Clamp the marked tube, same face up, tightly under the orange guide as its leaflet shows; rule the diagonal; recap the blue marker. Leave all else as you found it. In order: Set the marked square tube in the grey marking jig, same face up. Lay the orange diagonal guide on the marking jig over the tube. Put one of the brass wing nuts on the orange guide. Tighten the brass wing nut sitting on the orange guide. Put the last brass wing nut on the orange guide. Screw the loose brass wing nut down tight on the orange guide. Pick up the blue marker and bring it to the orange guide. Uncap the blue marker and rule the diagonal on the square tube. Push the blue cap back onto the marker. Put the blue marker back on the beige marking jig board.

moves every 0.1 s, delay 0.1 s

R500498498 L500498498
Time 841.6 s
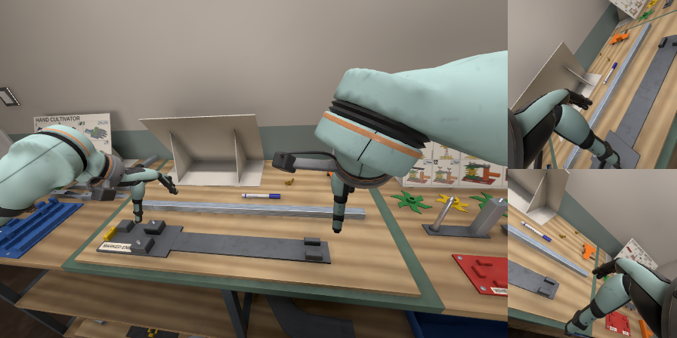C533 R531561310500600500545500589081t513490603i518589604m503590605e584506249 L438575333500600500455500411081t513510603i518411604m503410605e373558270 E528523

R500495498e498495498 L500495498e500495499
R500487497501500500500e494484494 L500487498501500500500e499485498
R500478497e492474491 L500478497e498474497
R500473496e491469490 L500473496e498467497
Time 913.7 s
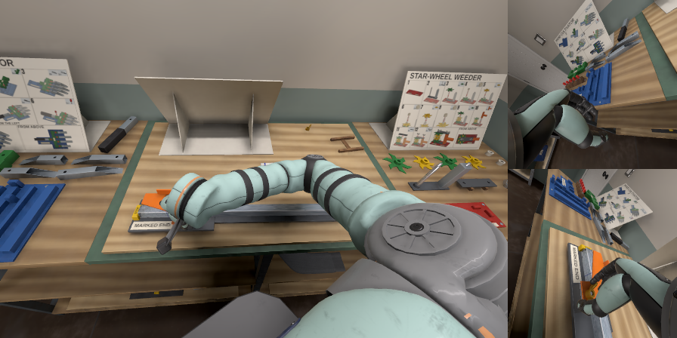C548 R461617306502600498423503564020t512519604i511567606m505537562e543591327 L382601260501600500570500428032t513483605i518439606m503438606e382564171 E467544

R504494502i497487497
R504494502i498487497
R504495502i498486497
R504495502i498485496
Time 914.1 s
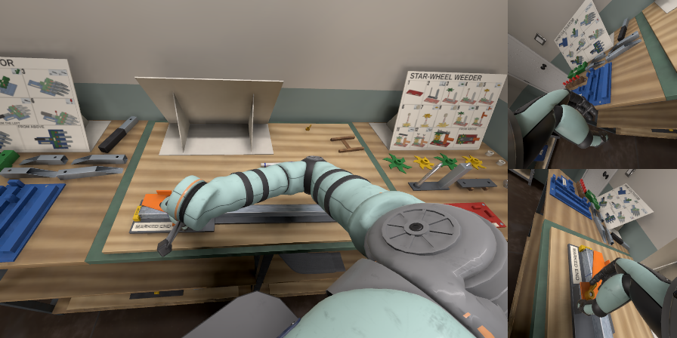C548 R461619306501600498423502564020t512519604i511565606m505537562e543592327 L382601260501600500570500428032t513483605i518439606m503438606e382564171 E467544

R505495502i499485496
R505497502i499484496
R505498501i500484496
Ri500484496
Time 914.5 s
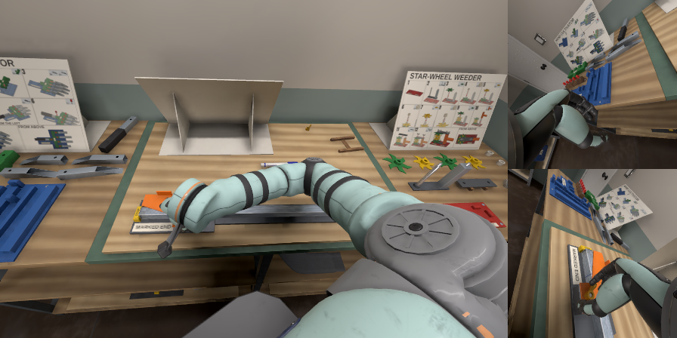C548 R460619306501600499424501564019t512519604i511563605m505537562e543592327 L382601260501600500570500428032t513483605i518439606m503438606e382564171 E467544

R505499501i500483496
Ri500482495
Ri501482495
Ri501481495
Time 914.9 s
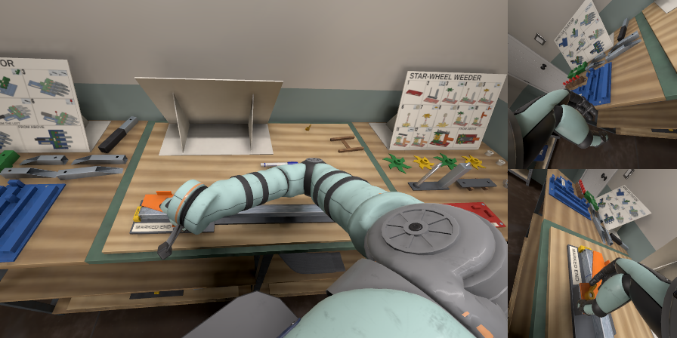C548 R460620306500600500424500565018t512519604i511563605m505537562e543593326 L382601261501600500570500428032t513483605i518439606m503438606e382564171 E467544

hold
R504497499i501481495
R503497497
R501497496i502481495
R499496495i502480495
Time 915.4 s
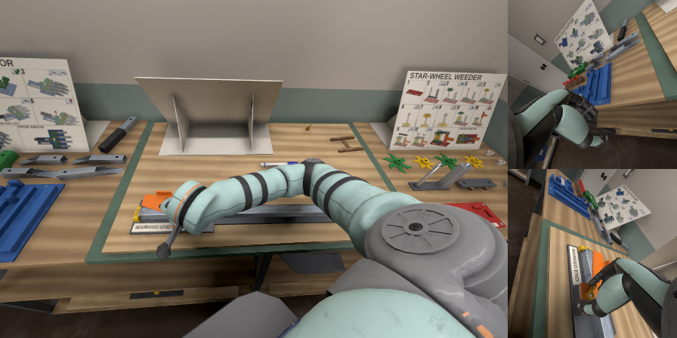C548 R460620306500600500424500565018t512519604i512562605m505537562e542593326 L382601260501600500570500428032t513483605i518439606m503438606e382564171 E467544

R499494494
R500491496500500500500i499501501
R500490500500496500500i498513504
R500489505500490500500t500501500i498510504
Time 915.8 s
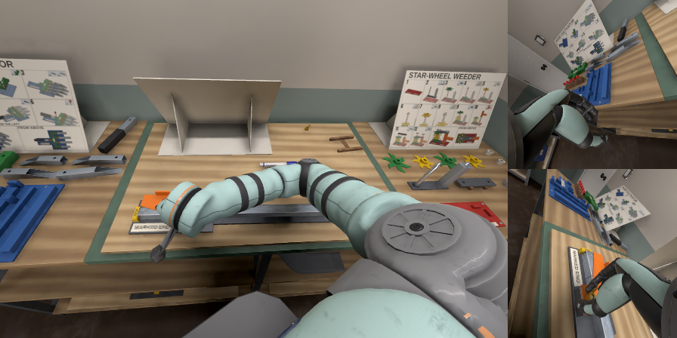C548 R458618305500600500424500565009t513519604i514544601m505537562e539593326 L381601260500600500570500428032t513483605i518439606m503438606e381564171 E467544

R505492513499486500500t500502500
R509496521499483500500t501514497i502489497m500500499
R508498517500476500500t500504500i500501500m500499500
R504499506500468500500
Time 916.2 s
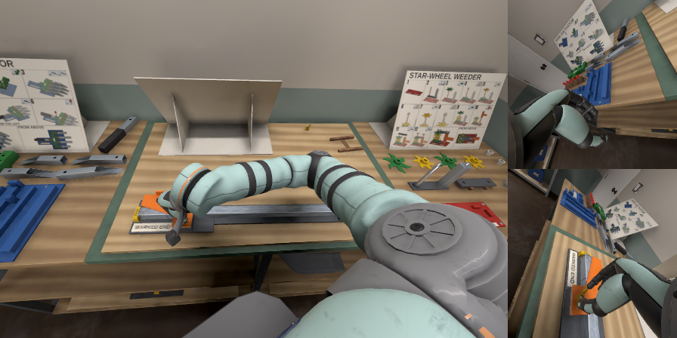C548 R460615310501600500413501549010t513522604i513552605m505537562e546588329 L381601261500600500570500428032t513483605i518439606m503438606e381564171 E467544

R501499500499464501500
R501498500499463501500
R501498500500463500500m500501500
R501499500499464500500
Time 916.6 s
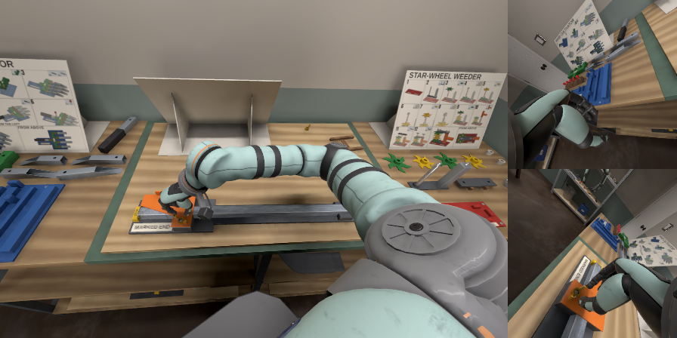C548 R460615312501600500400501499009t513524604i513555605m505536563e553584332 L381601260500600500570500428032t513483605i518439606m503438606e381564171 E467544

R501498499499476501500
R501498499
R501499499500498500500
hold
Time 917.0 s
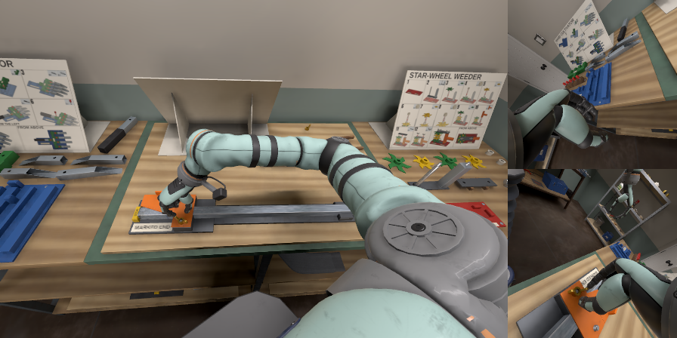C548 R460615312500600500406500465010t512524604i513555605m505537562e553581333 L381601260500600500570500428032t513483605i518439606m503438606e381564170 E467544

hold
R501502495i500499500
R500505492t501504499i501496499
R501507494t500501500i500499500
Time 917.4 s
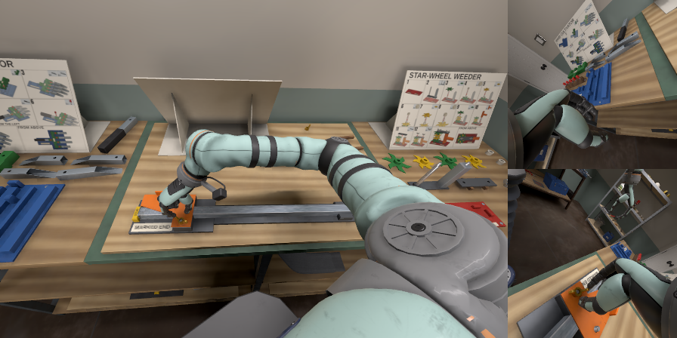C548 R460616311500600500407500464010t512524604i513555605m505537562e552582333 L381601260500600500570500428032t513483605i518439606m503438606e381564171 E467544

R501508498t501507499i501495499m500500499
R501507499t501512497i501489497m500500497
R501505499500501500500t500498501i500502501m500499500
R501502499500511500500i499505501m500500501e502507496
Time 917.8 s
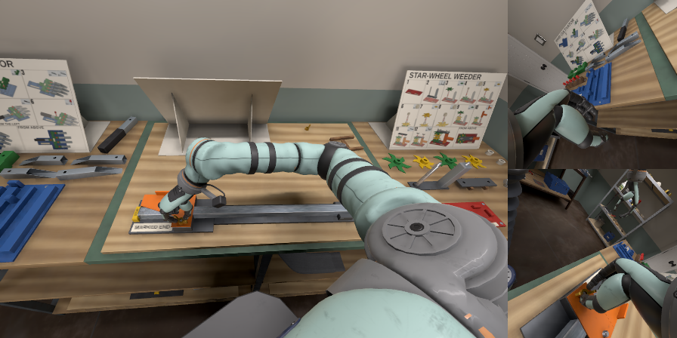C548 R460620309500600500407500464002t513529604i514550604m505537561e552584332 L381601260500600500570500428032t513483605i518439606m503438606e381564171 E467544

R502501500500521500500t501492502i499508502
R501502500500520500500t501493501i498509502
R501502500501515500500i498509502
R501502500501513500500i498510502
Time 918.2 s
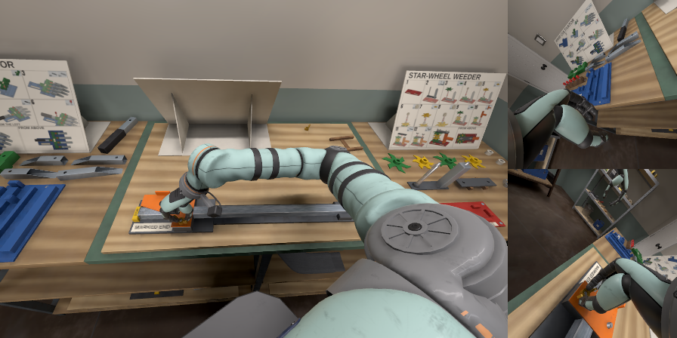C548 R460620310500600500401500486007t512523605i514549604m505537562e553586331 L381601261500600500570500428032t513483605i518439606m503438606e380564171 E467544

R500502501500512499500i498511503
R500499500500511500500t501500500i499506501
R501498499500511500500t501501499
R502498499500512500500t502503499i499500500
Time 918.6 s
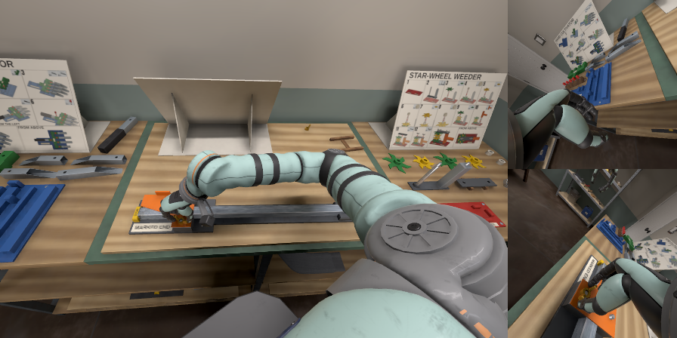C548 R460621309500600500400500504016t512520605i512559606m505537563e553588329 L381601261500600500570500428032t513483605i518439606m503438606e381564171 E467544

R501498499501512500500i500499500
R501498500501512500500t503504499i500494499
R501498500500512500500t504513497i502483495m500500498
R501498500500512500500t506522494i503475492m500500497
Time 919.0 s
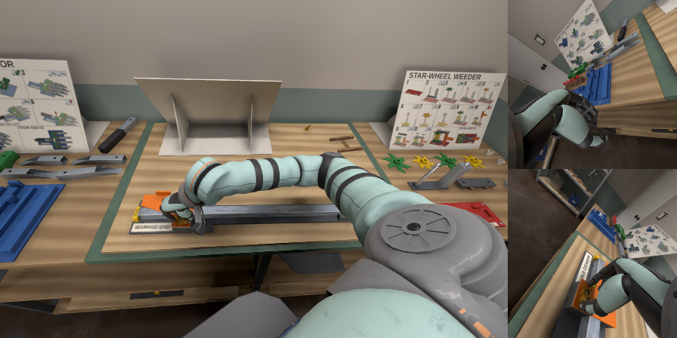C548 R460621309501600500402501519015t509521604i513560607m505537563e552590329 L381601261500600500570500428032t513483605i518439606m503438606e381564171 E467544

R502498501500511500500t508528490i504470487
R503498500500507500500t509531487i504468484m500500497
R503498500t510521491i503474487m500500497
Rt508510496i502480491
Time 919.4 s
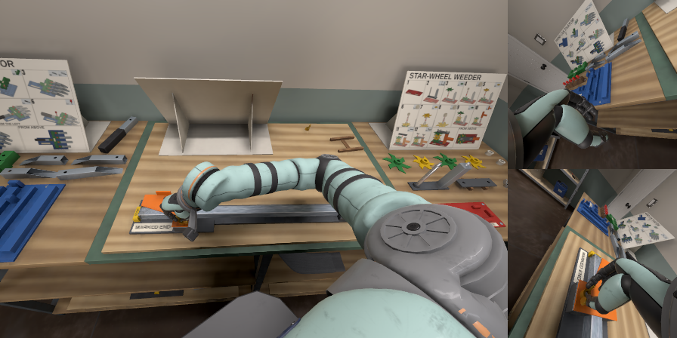C548 R460621309501600499406501534000t506534601i515553605m505537559e551591328 L382601261501600500570500428032t513483605i518439606m503438606e381564171 E467544

Rt507504499i500486495m500500497
R503498500500499501500t506502500i499488496
R502499499500493501500t505499501i496497499m500499500
R502499501501486500500t506493503i498503501m500499504
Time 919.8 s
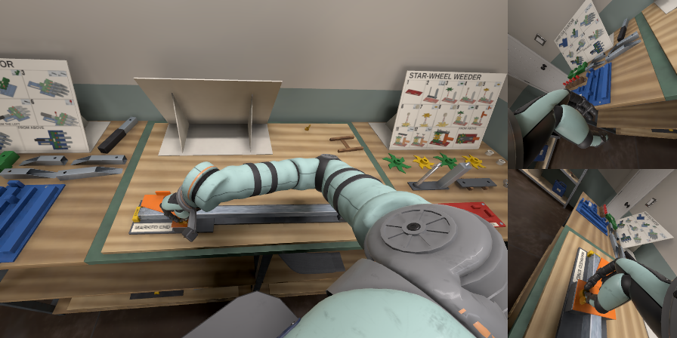C548 R460620309500600500406501535000t508534601i517547603m506537556e550591328 L381601260500600500570500428032t513483605i518439606m503438606e381564171 E467544

R502498501500482500500t506489503i498509501m500500505
R502498501500480500500t506488503i498511502m500500505
R503499501500472500500t506486503i497512502e505492504
R503499500500465500500t506485503i498509501
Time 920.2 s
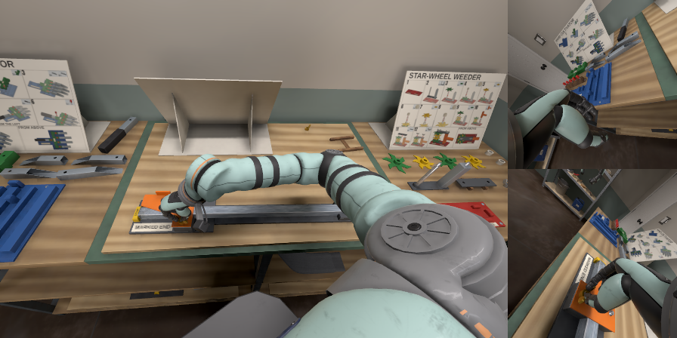C548 R460620309500600500401500510000t510532602i514552604m506537560e552588330 L381601261500600500570500428032t513483605i518439606m503438606e381564171 E467544

R503499499499471500500t505484503i498505500
R501498499499482501500t502493501i500499500
R500501499500491501500t499501500
R501503500500497500500t498505499i501497500
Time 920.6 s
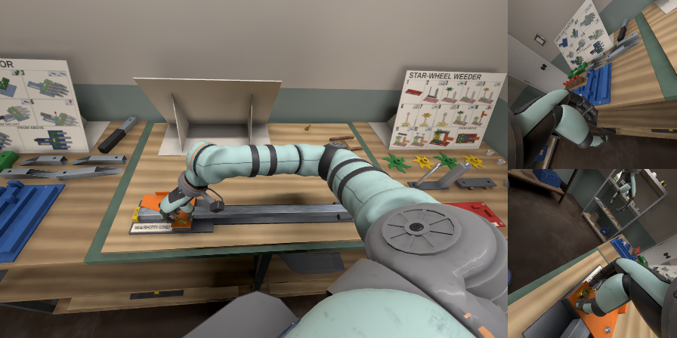C548 R460620309500600500405500470019t515517605i512560605m506536562e553584332 L381601260500600500570500428032t513483605i518439606m503438606e381564171 E467544

R501502500
Rt499503500
R501499499i500499500
hold
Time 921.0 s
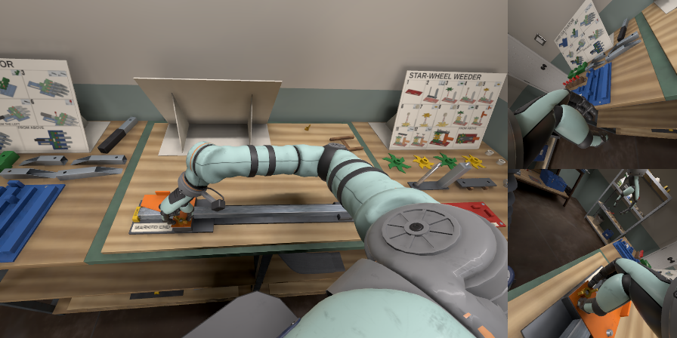C548 R460622310501600500406500467013t513522604i513558605m506536562e552585331 L381601260500600500570500428032t513483605i518439606m503438606e381564171 E467544

hold
hold
R501498500500506500500t500503499i500497499
R501498500500512500500t501514496i502486496m500500499
R502499499500517500500t502525491i504476491m500500497
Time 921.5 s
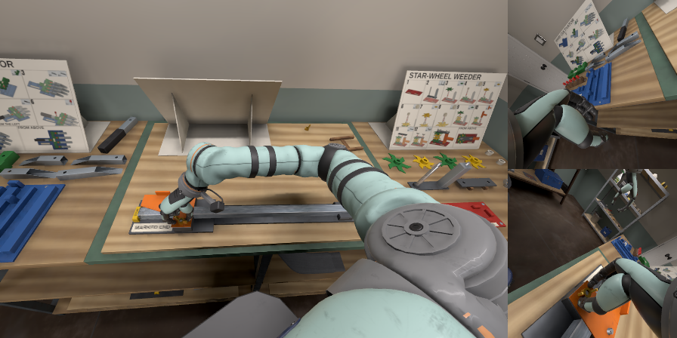C548 R460621310501600500404501473010t513523604i513556605m506536562e553585331 L381601260500600500570500428032t513483605i518439606m503438606e381564171 E467544

R502499499501520500500t499498501i499502501m500500501
R501498499501518501500t501504499i499496499m500500501
R500498499500514501500t504514495i498487495m500500499
R501499499500512500500t504517494i501484494
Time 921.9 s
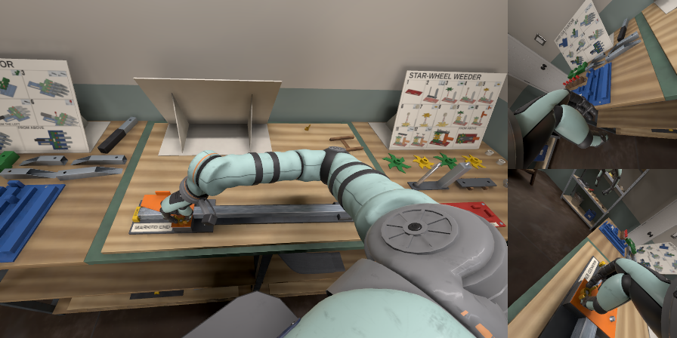C548 R460621310500600500400500500005t511527604i514552605m506536562e553586331 L381601260500600500570500428032t513483605i518439606m503438606e381564171 E467544

R501499499500511500500t504514495i501487495m500500497e497507496
R501499499500511500500t504509497i500492497m500500497
R501498499500512500500t505506499i499495499
R501498500501512500500t506504500i499497499m500500497
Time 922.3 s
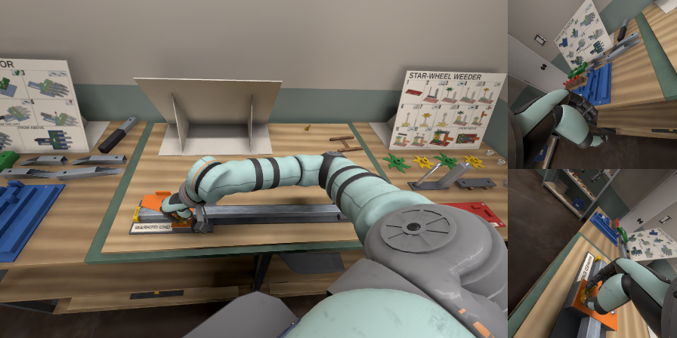C548 R460622309500600500401500517003t508528603i515551604m506536558e553589329 L381601261500600500570500428032t513483605i518439606m503438606e381564171 E467544

R501498501501511500500t508503500i499499500
R502499501500512500500t507501501i499500500m500501498
R502498501500512500500i498501500m500501500
R502499501501512500500t508500501m500500502
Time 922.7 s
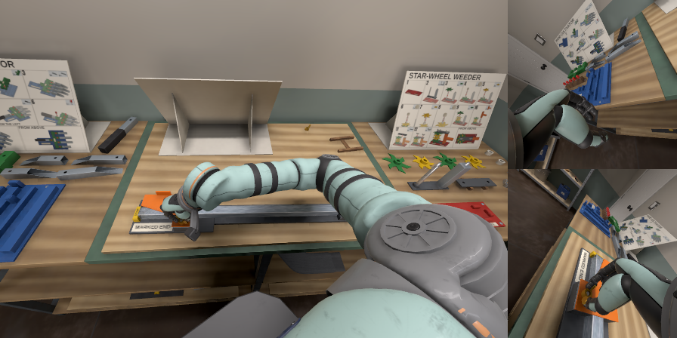C548 R460621309500600499406501533004t504527603i515551605m506537555e551591328 L381601261500600500570500428032t513483605i518439606m503438606e381564171 E467544

R502499501501513500500i498502500
R502499502501513500500i498501500m500500503
R502499502501512500500
R503499502501510500500m500500502
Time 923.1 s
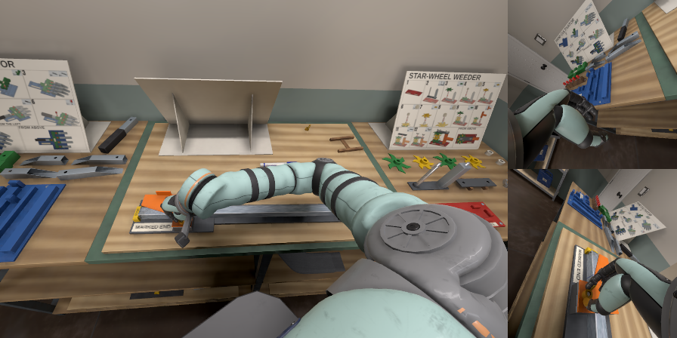C548 R460622309500600499411500546004t500527603i515550604m506537558e548593327 L381601261500600500570500428032t513483605i518439606m503438606e381564171 E467544

R503499502501507500500t513498502i497503501
R503499502501506500500m500500502
R502499500500500500500
hold
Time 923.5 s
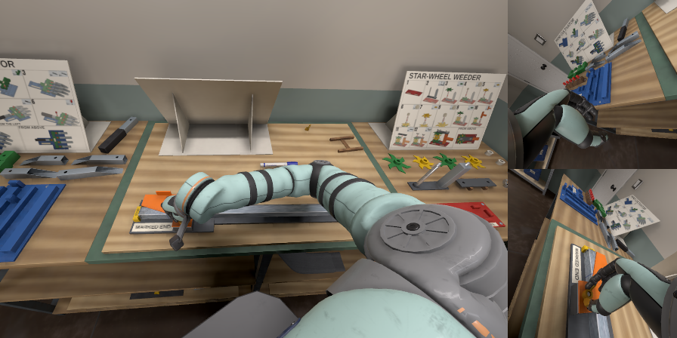C548 R460621309500600500416500554004t499527602i516550605m506537560e547594326 L382601261500600500570500428032t513483605i518439606m503438606e381564171 E467544

hold
hold
hold
R503499502501494500500t512498502i499503500
R504499503501485500500i499504500
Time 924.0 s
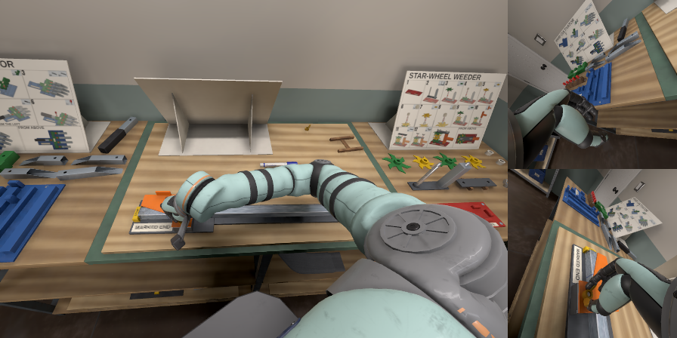C548 R460621309500600499413500550004t499527602i515550605m506537561e547594326 L381601261500600500570500428032t513483605i518439606m503438606e381564171 E467544

R504499503501474500500t511495502i499507501m500500501
R503499502500466500500t510493502i498508501
R502498501500470500500i498508501
R501494501500479501500t506494500i498506500m500500501
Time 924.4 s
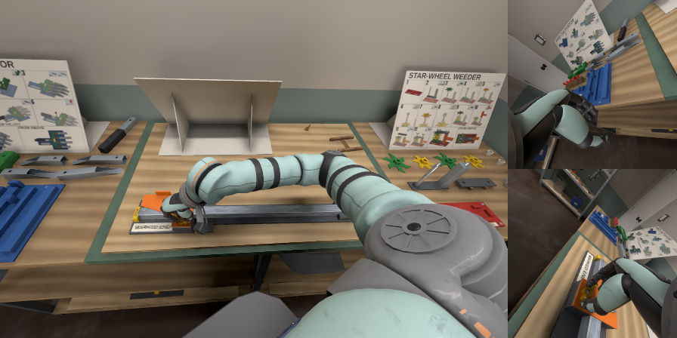C548 R460622310500600500401500511012t510522604i514556605m506537562e552588330 L381601261500600500570500428032t513483605i518439606m503438606e381564171 E467544

R501486500500489500500t502497500i498504500
R502478500i499501500
R508478504500503500500t500494500i500505500
R517482510499509501500t499489500i500510500
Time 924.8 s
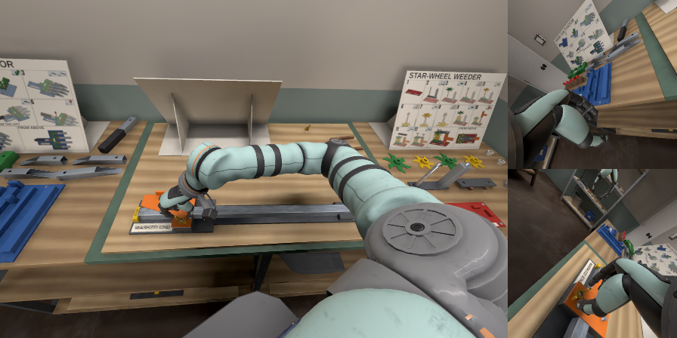C548 R461615310500600501400500497018t513518605i512561606m506537562e553583332 L381601261500600500570500428032t513483605i518439606m503438606e381564171 E467544

R533488521498519501500t499488500i500511500
R548493530498527501500t500491500i500508500
R555495534498531501500e557484489
R556495535497532501500e556482484
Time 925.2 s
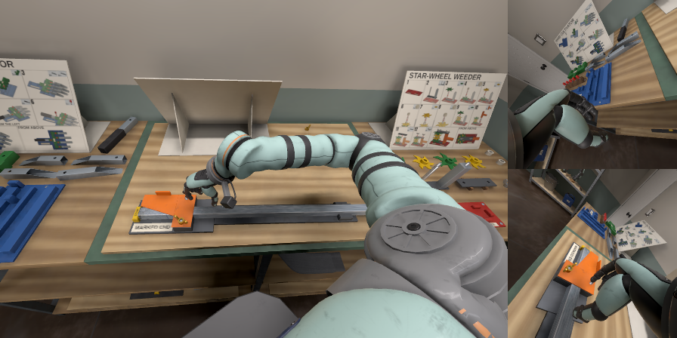C548 R476611320498600498404499529035t512507605i513572606m506537562e568577332 L381601260500600500570500428032t513483605i518439606m503438606e381564171 E467544

R556495536497532501500
R556496536498532501500
R556497535498533501500
R556498536499533501500
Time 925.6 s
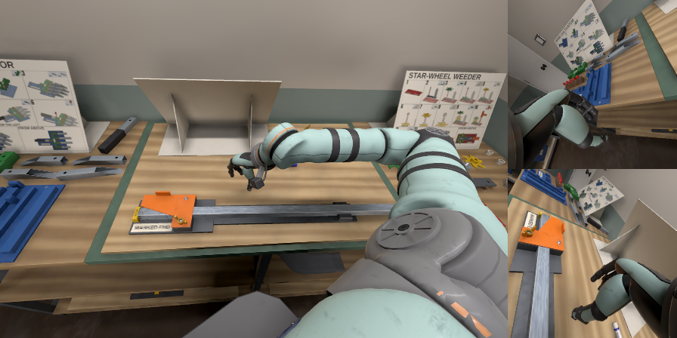C548 R500609337494600495429499570036t513506605i513572606m506537562e592566325 L381601261500600500570500428032t513483605i518439606m503438606e381564171 E467544

R556499536499532501500
R556500536500532502500
R556500535501533502500
R556501535500533502500
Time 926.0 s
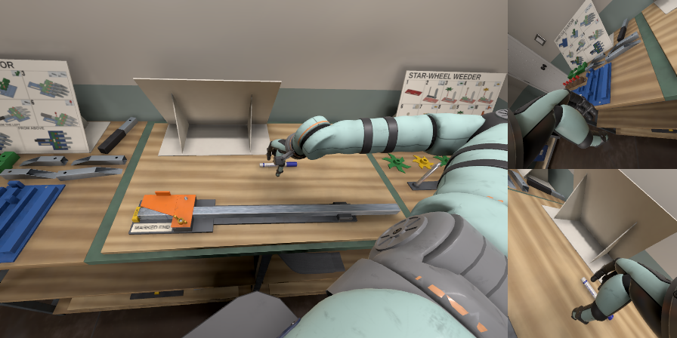C548 R523610353489599498470499595036t513506605i513572606m506537562e605549315 L381601261500600500570500428032t513483605i518439606m503438606e380564171 E467544

R554502537500533502500
R551503540500533502500
R547504542500532502500
R542506545501530501500
